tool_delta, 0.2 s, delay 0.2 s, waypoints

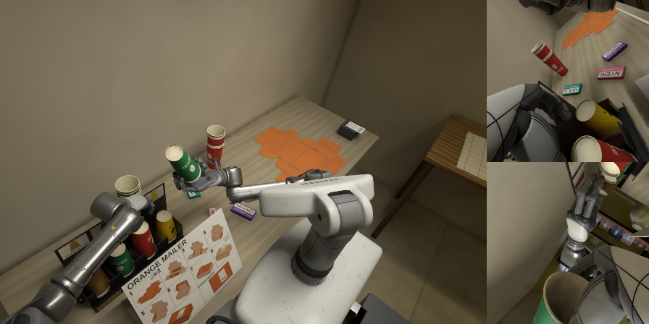R -102 712 696, -39 -89 -24, -67 46 -58, 66, tips 12 10 134, 25 92 135, 7 93 135, -11 88 131. L -259 923 621, -10 99 6, -42 2 -91, 77, tips 11 -4 134, 26 -97 135, 7 -97 135, -10 -43 71. Base. Camera 1164, 9 69 72, 99 -12 0

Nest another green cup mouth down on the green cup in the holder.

R501500500499501500485t497506500i500498500m500498500r500499500 L501500492500500500501t500500500i500500500m499500500r500500500
